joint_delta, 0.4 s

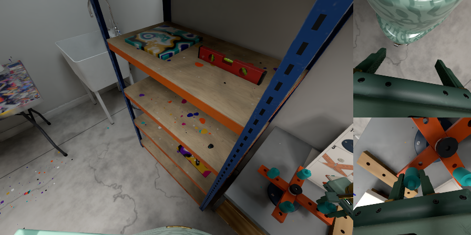R joints -15 24 33 112 82 -137 106, 235 -492 915, -2 -1 -100, 96 29 -2, 31. L joints 14 17 -129 30 -128 -8 -30, 43 249 544, -9 -24 -97, -95 32 1, 110. Torso joints 456. Base. Camera 110 4 1490, 66 3 -75, 5 -100 0

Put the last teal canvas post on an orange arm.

R506488495474453542454469
